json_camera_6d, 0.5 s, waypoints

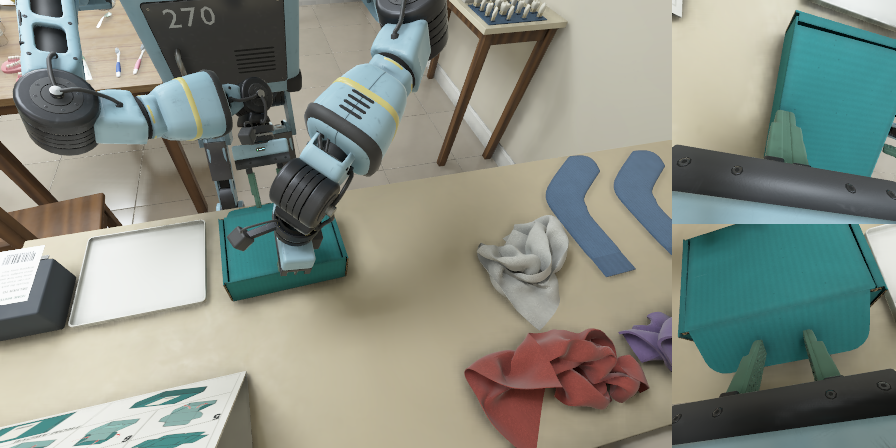R -139 -52 737, 16 96 22, -97 20 -16, 45. L -93 72 615, -25 54 80, -22 -84 50, 0. Base. Camera 627, 2 -59 -80
{"right": {"position": [-0.139, -0.052, 0.737], "rotation": [0.199, 0.185, -0.962, -0.966, 0.201, -0.162], "gripper": 0.045}, "left": {"position": [-0.093, 0.072, 0.615], "rotation": [-0.943, 0.047, -0.330, -0.216, -0.839, 0.499], "gripper": 0.000}, "base": [0.000, 0.000, 0.000]}

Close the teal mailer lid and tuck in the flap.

{"right": {"position": [-0.140, -0.065, 0.725], "rotation": [0.221, 0.345, -0.912, -0.967, 0.197, -0.160], "gripper": 0.044}, "left": {"position": [-0.092, 0.080, 0.610], "rotation": [-0.943, 0.046, -0.330, -0.214, -0.842, 0.495], "gripper": 0.004}, "base": [0.000, 0.000, 0.000]}
